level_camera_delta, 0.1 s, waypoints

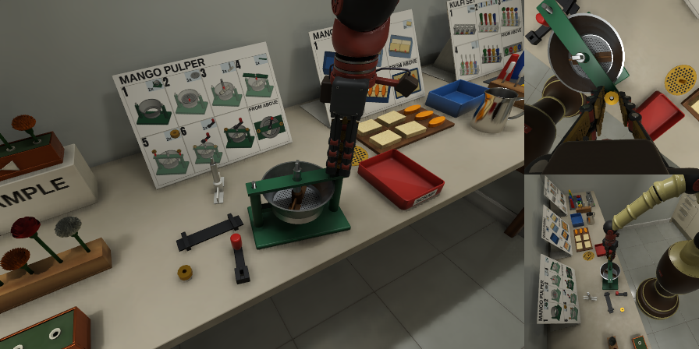R 129 353 437, -1 100 1, 34 0 94, 25. Base. Camera 506, -5 65 75, 100 7 0

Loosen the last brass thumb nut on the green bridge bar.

R500500498500389498495 B500500500
